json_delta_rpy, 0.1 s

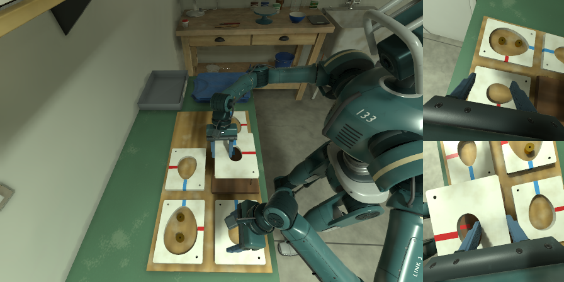R 509 7 130, 0 34 -94, 100 2 0, 54. L 487 298 135, 49 0 -87, 0 -100 0, 75. Base. Camera 516 463 749, 4 -64 -76, -100 -2 -4

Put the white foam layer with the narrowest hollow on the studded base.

{"right": {"position": {"x": -0.5, "y": 0.0, "z": -4.6}, "grip": 0.40}}
